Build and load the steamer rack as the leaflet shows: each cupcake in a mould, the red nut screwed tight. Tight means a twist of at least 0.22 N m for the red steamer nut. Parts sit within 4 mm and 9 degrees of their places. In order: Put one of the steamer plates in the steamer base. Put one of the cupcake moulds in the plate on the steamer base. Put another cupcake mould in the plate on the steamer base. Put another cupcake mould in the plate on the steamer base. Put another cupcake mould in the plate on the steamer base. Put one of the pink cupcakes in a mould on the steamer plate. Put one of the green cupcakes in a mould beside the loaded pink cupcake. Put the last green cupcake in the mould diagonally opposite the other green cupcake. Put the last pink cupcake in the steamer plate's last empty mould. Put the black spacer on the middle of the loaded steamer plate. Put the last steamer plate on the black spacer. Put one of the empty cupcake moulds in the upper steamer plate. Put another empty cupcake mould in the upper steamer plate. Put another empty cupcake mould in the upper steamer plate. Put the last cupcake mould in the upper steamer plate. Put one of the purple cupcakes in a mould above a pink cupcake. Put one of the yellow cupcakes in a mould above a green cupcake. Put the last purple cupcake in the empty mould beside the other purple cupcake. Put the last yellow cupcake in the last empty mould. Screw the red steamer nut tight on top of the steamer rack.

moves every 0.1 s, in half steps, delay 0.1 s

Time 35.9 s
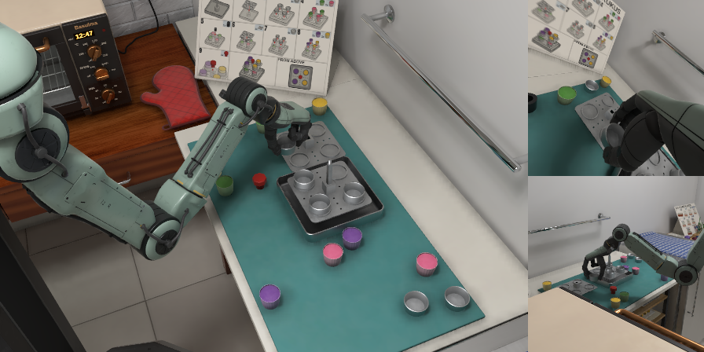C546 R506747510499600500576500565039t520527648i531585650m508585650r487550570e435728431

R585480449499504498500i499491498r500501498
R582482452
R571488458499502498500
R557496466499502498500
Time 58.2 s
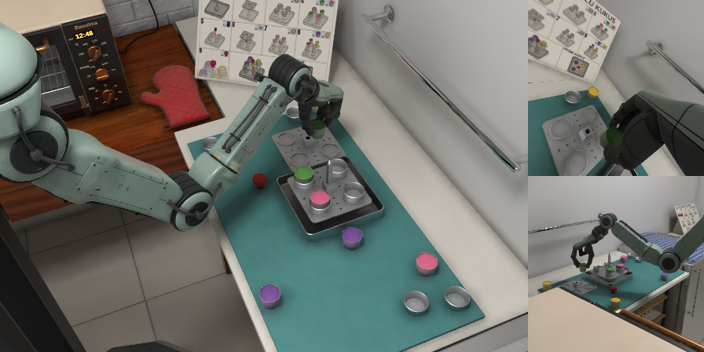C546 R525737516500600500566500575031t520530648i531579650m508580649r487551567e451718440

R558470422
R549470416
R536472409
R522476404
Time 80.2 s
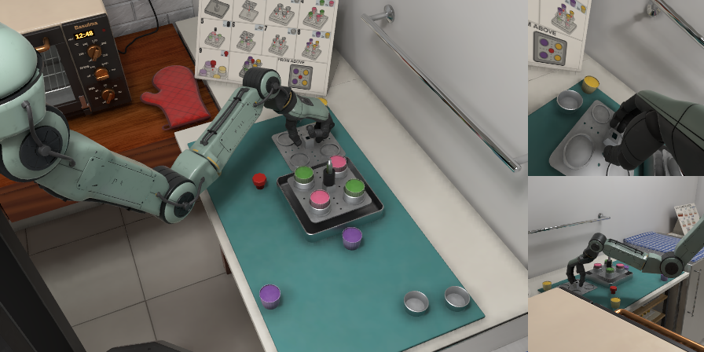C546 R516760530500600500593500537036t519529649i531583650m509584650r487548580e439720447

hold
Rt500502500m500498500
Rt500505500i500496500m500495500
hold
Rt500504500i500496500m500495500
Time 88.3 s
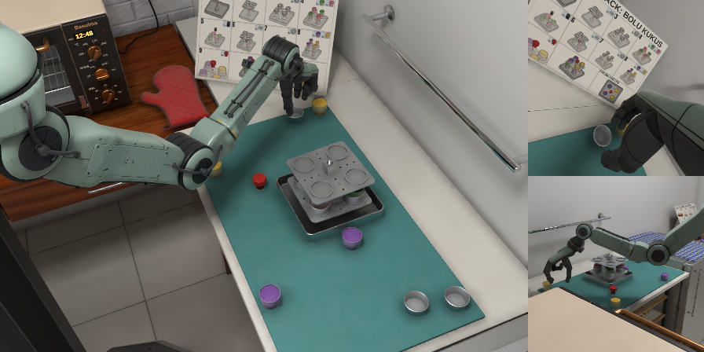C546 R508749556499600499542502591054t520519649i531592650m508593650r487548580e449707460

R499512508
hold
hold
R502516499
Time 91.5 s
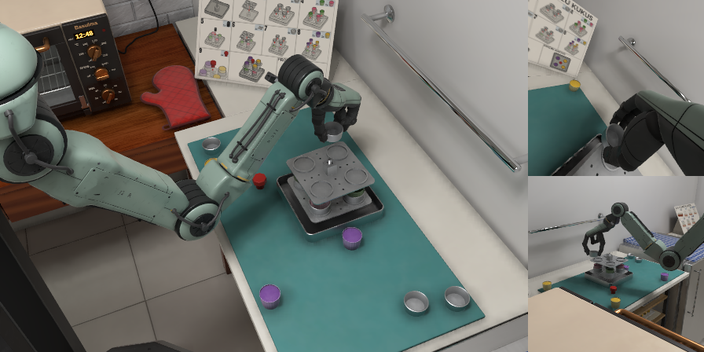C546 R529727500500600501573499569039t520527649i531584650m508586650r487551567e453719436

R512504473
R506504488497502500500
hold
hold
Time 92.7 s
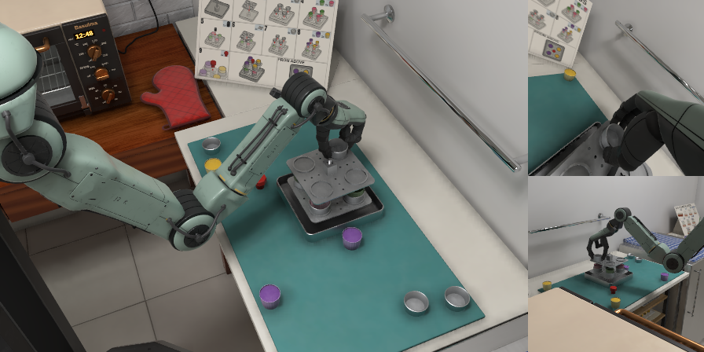C546 R531735494500600500575500566040t520527648i531584650m508586650r487551567e450722431

R500502500r500499500
Ri500501500m500501500
R500498500t500499500i500501500m500501500
R500494500t500497500i500503500m500503500
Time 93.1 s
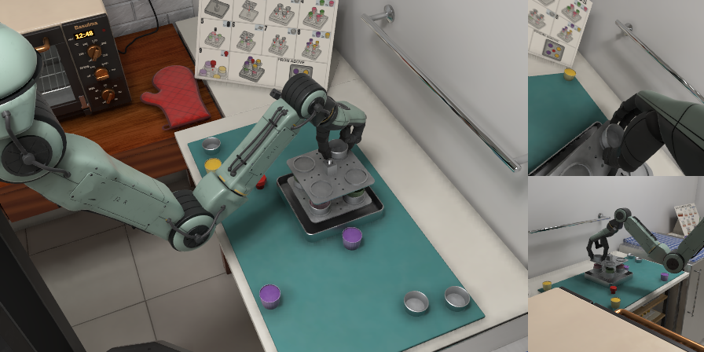C546 R531735494500600500575500566043t520525649i531586650m508588650r487550567e450722431

R500486500t500493500i500507500m500507500r500499504
R498474501t500493500i500508500m500507500r500499506
R488460504t500495500m500504500r500500508
R475452510500502500500t500501500i499500500m500499500r500499507
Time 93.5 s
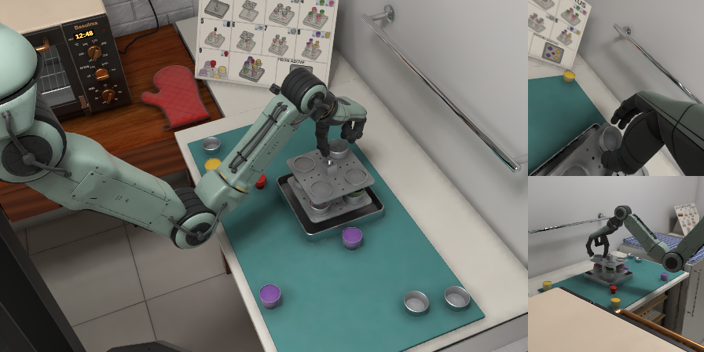C546 R531731495500600500575500566057t520518649i531593650m508594650r487549572e451721432

R447466523t500502500i500498500r500499506
R421488536500504500500r500499504
R409510540500506500500
R408524538500504503500
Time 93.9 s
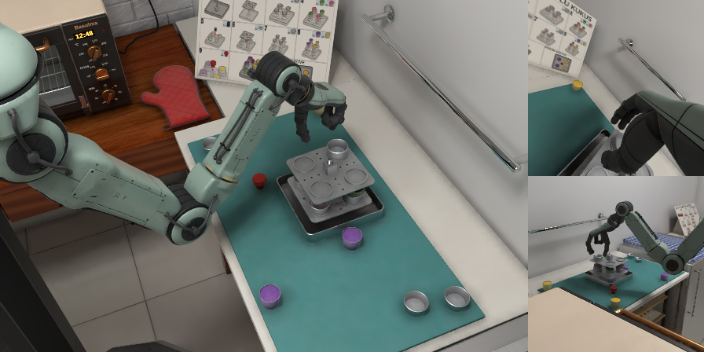C546 R517725501501600500577499564054t520520649i531592650m508593650r487548579e447722435

R410530537500504503500
R411532539
R411532539500504500500
R408532538500506500500
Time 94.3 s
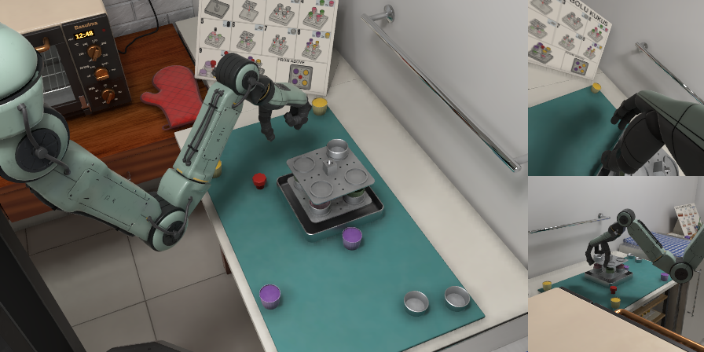C546 R495733510500600500579500561054t520520649i531592650m508593650r487548579e431728435

R408532538
R411532539500504503500
R411532539500504503500
R411534539500504500500
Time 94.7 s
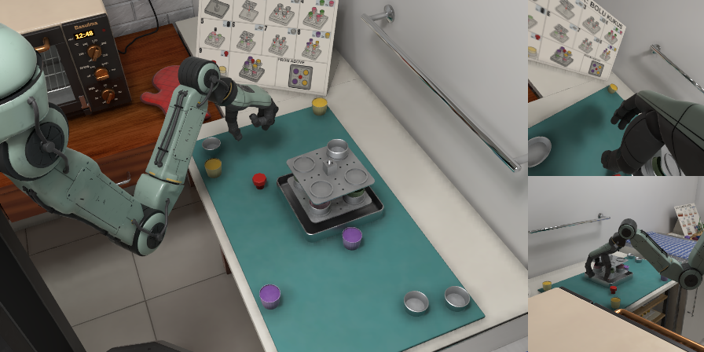C546 R474740519500600500582500558054t520520649i531592650m508593650r487548579e421731434

R413534537500504500500
R414534536501504502500
R428534531
R444532523500502500500
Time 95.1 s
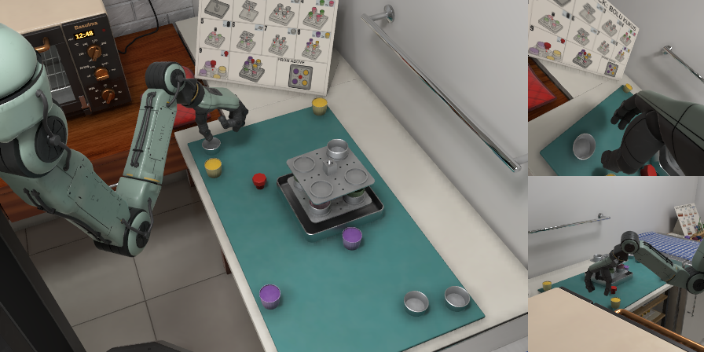C546 R458747527500600500583500555054t520520649i531592650m508593650r487548579e415731434

R464526515
R481520508
R492512503
R498502501501500502500
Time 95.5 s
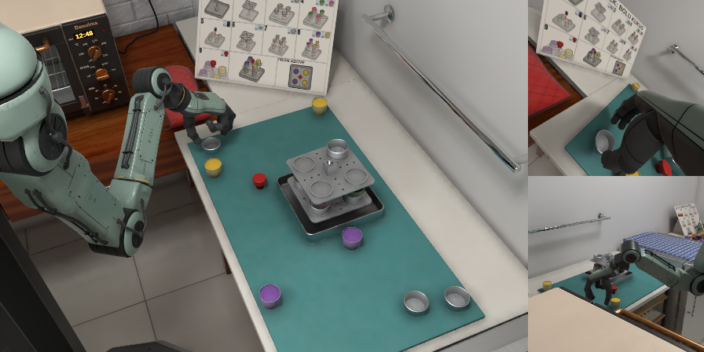C546 R451752530500600500584500555054t520520649i531592650m508593650r487548579e412732433

hold
hold
R502516499
R502530499
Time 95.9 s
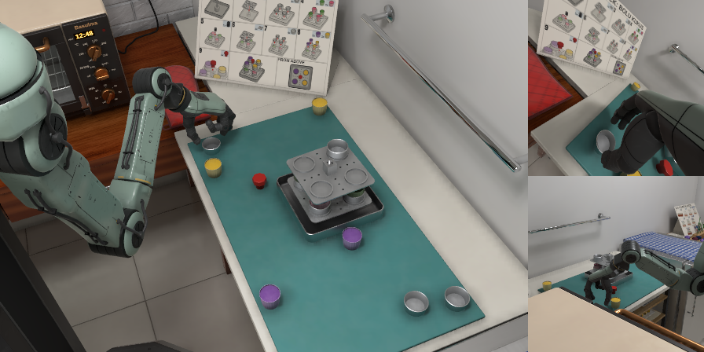C546 R451752530500600500584500555054t520520649i531592650m508593650r487548579e412732433

R502538499
R500538500
R500528500
R500514500500500500500t500501500i500498500m500498500
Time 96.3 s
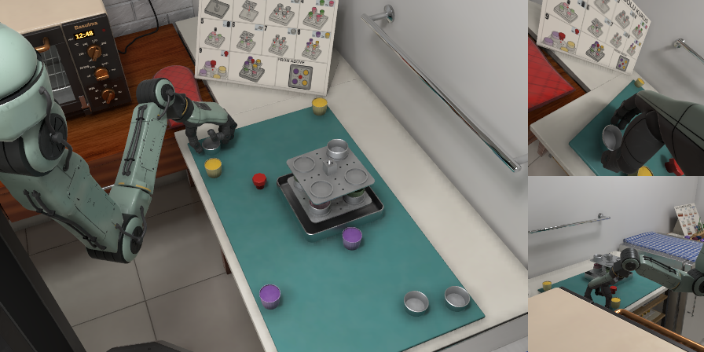C546 R451761530500600500584500555054t520520649i531592650m508593650r487548579e411733431

R500508500t500505500i500495500m500495500
hold
Rt500504500i500495500m500495500
Rt500504500i500495500m500495500
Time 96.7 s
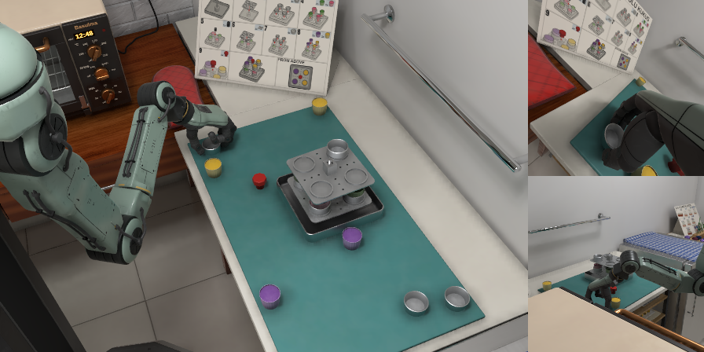C546 R451762530500600500584500555045t520524649i531588650m508588650r487548579e411733430

Rt500504500i500495500m500495500
Rt500499500i500501500m500495500
R500490500t500503499i499498499m500499499
R502478499t501511498i499495499m500496498r500500498
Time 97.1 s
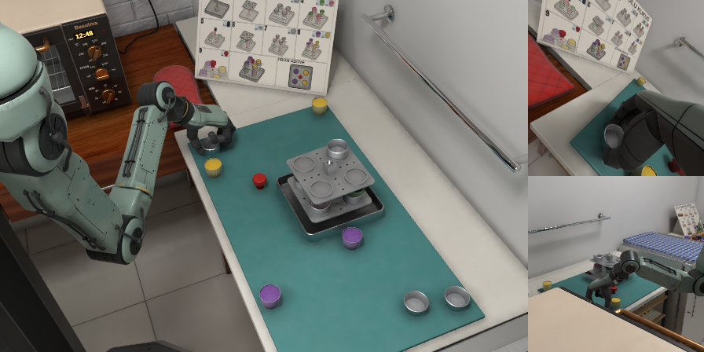C546 R451761530500600500584500555043t520523649i531586650m508584650r487548579e411733430

R511462491500498500500t501520496i499491498m500494497r500500496
R525450480500494500500t501520496i499490498m500492498
R545446467500490500500r500500496
R562450457500488500500m499491498r500500497
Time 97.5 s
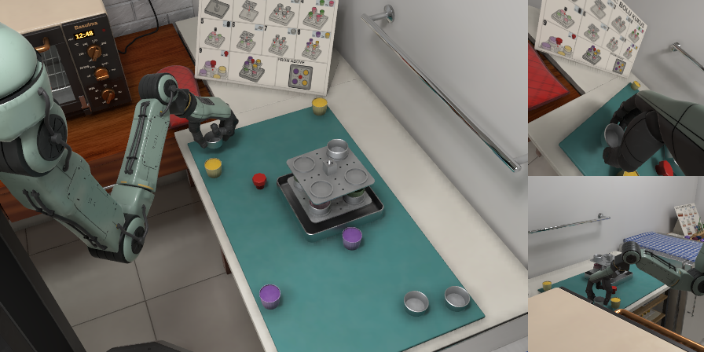C546 R457751525500600500581500558039t519526648i531585650m508584649r487548575e413733430

R572454449500486500500r500500497
R575460447498486501500r500501497
R577462446498484501500
R577464446499484498500m500492497r500501497
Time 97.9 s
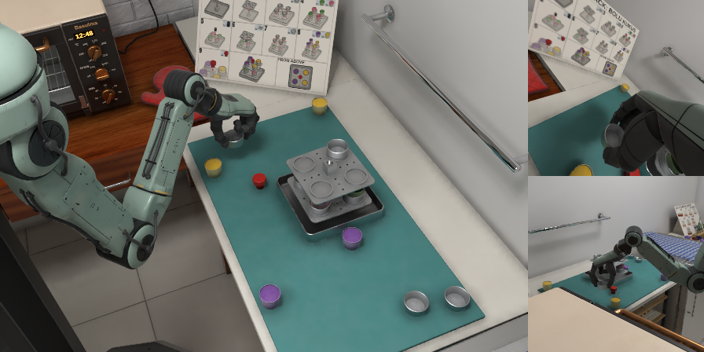C546 R471743515499600500575501566039t519526648i531585650m508583650r487549572e418733428

R577464446499486498500
R575464444500486500500r500501497
R577464446500484500500
R577464446499484498500
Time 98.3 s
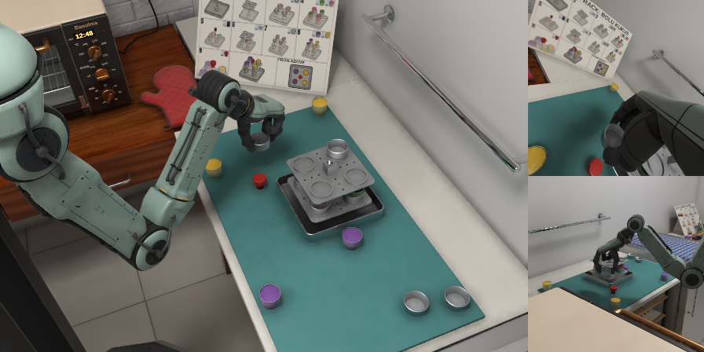C546 R488735503499600500566500575039t519526648i531585650m508583649r487550568e426732427

R577466446499486498500r499501499
R574470445498486501500
R564478453498488501500
R553486464500490500500
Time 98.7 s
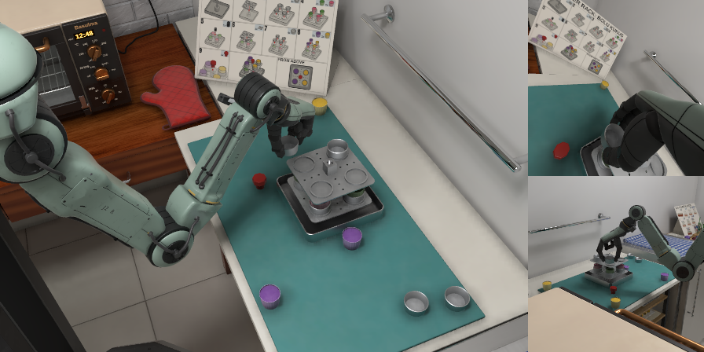C546 R505728490500600500557500582039t519526648i531585650m508583649r486551567e438729427

R534496476499492498500
R521504484499496498500
R508506494
hold
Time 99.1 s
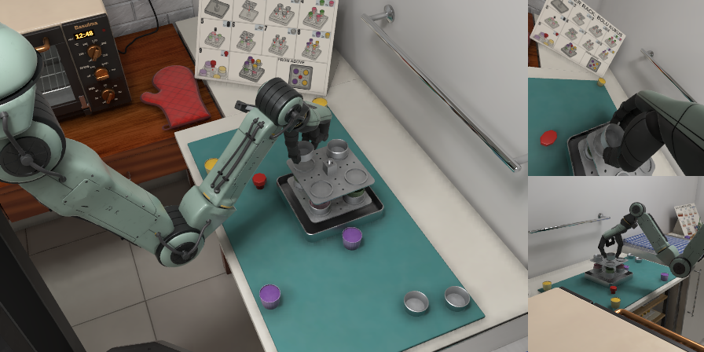C546 R512727485500600500553500585039t519526648i531585650m508583649r486551567e444727425

R500500500
hold
R500500500
R500510500
R500522500
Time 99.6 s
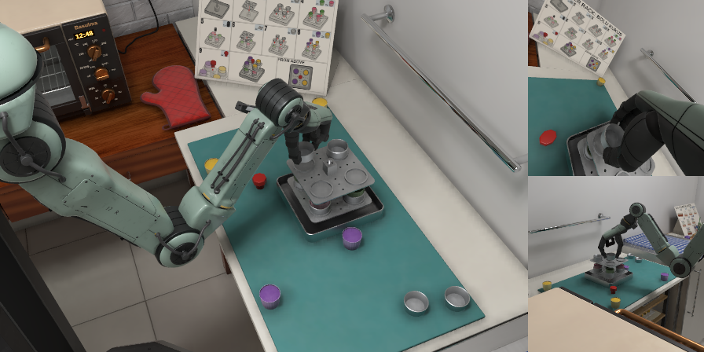C546 R512728485500600499553500585039t519526648i531585650m508583649r486551567e444727425

R500526500
R500526500
R500520500
R500512500t501514498i499492499m500494499
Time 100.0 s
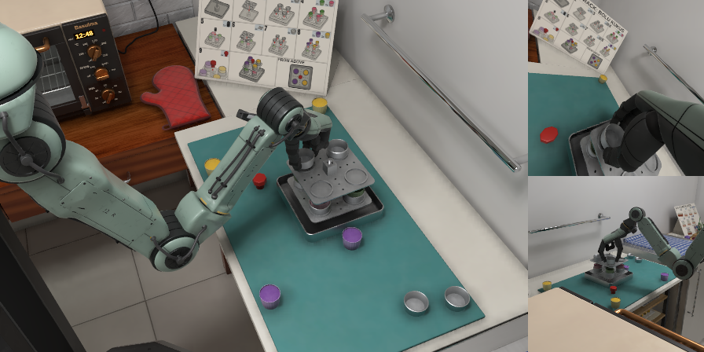C546 R512733485500600499553501585039t519526648i531585650m508583649r486551567e442728423

R500508500t500505500i500497500m500498500
Rt500499500i500501500m500501500
hold
Ri500501500m500501500
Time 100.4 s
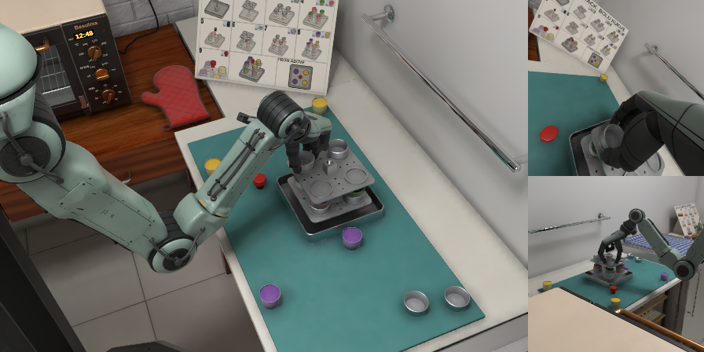C546 R512735485500600499553500585042t519524649i531586650m508584650r486551567e441729423

Rt500500499i500501500m500501500
R500494500t500498500i500503500m500503500
R500484500t500493500i500507500m500509500r500499504
R499474498t500493500i500507500m500509500r500499506
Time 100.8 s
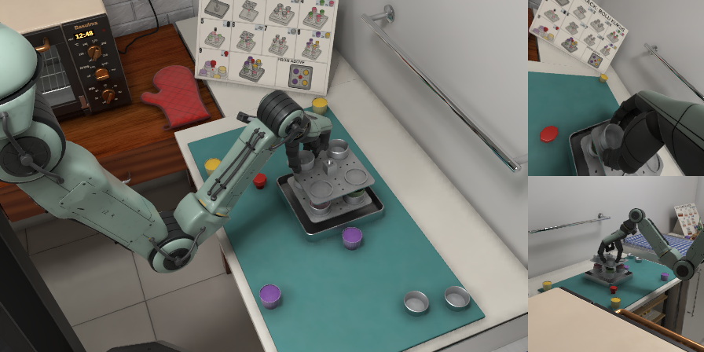C546 R512733485500600500553500585048t519521648i531589650m508588650r486551568e441728423

R502456493t500496500r501499506
R513442485t500501500i499500500m500501500r501499507
R529448460501502502500i500499500m500499500r500499506
R545466434501504502500i500499500r500499505
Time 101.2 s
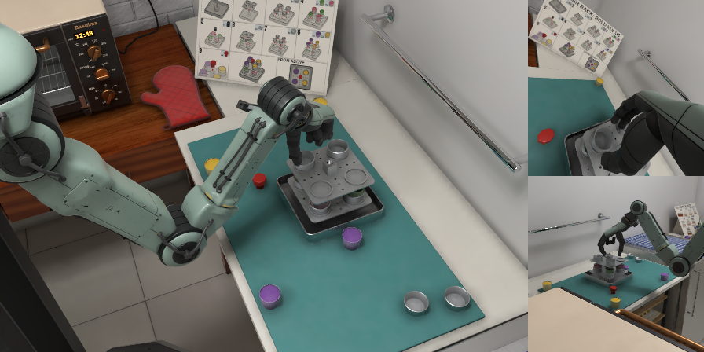C546 R514724483500600500553500585057t519518648i531593650m508594650r487550576e446726425

R554490420500506500500r500499503
R557512417500506500500
R557524417500506500500
R557528417497508500500
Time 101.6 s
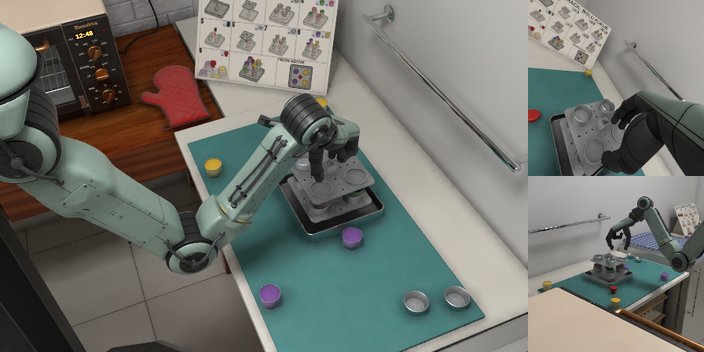C546 R526723465500600501557499582055t519519648i531593650m508593650r487548580e452724419

R557530417497508500500
R557528417500506500500
R556528416500506500500
R557528417499506498500
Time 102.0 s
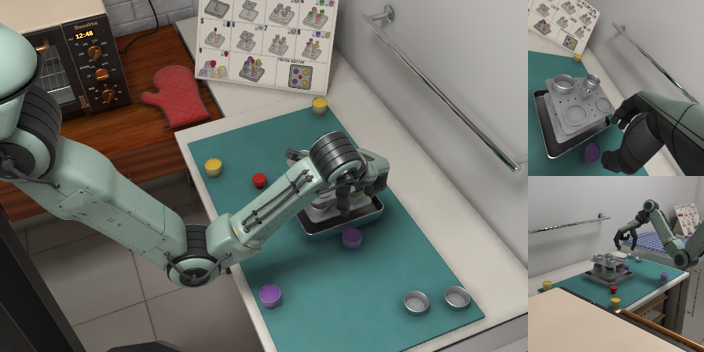C546 R538729446499600501561500579055t519519648i531593650m508593650r487548580e456723410

R556528419499506498500
R556528419499506498500
R556528419499508498500
R556530419499508498500
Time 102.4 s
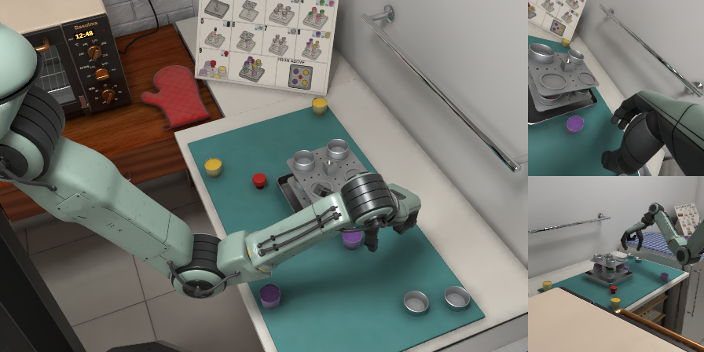C546 R552737425499600501565500576055t519519648i531593650m508593650r487548580e462720401

R554536420499506498500
R551542425499506498500
R540544441
R528546458499504498500
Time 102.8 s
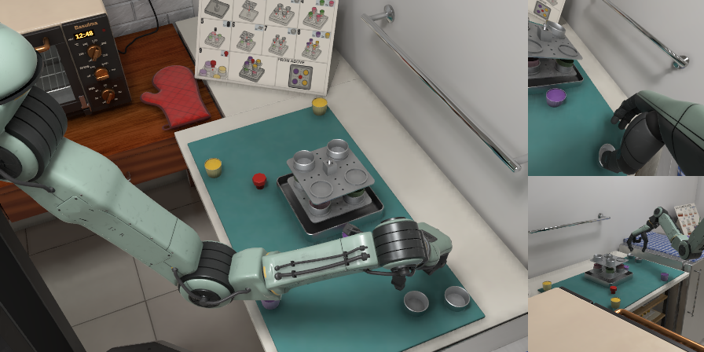C546 R563746409499600501568500573055t519519648i531593650m508593650r487548580e467716394

R516538478
R507528492
R502514499
hold
